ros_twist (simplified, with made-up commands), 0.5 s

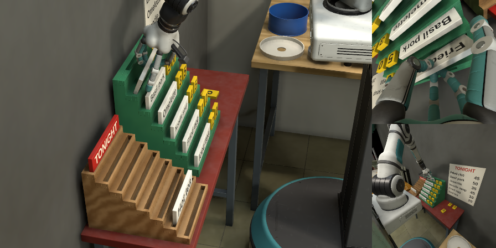R 621 268 315, 42 -18 -89, 90 -3 43, 11, tips 0 -13 147, 94 -30 143, 8 11 146, -8 11 146, -94 -30 143. Base. Camera 287 1773 1191, 12 -81 -58, -99 -14 -1

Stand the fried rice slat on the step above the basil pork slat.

twist: {linear: {x: -0.004, y: 0.000, z: -0.014}, angular: {x: 0.15, y: -0.01, z: -0.04}}
gripper: {position: 0.001}
thumb: {thumb_x: 0.000, thumb_y: 0.000, thumb_z: 0.000}
index: {index_x: 0.000, index_y: 0.000, index_z: 0.000}
middle: {middle_x: 0.003, middle_y: -0.001, middle_z: 0.002}
ring: {ring_x: 0.000, ring_y: 0.000, ring_z: 0.000}
little: {little_x: 0.000, little_y: 0.000, little_z: 0.000}
cmd_vel: {linear: {x: 0.000, y: 0.000}, angular: {z: 0.000}}
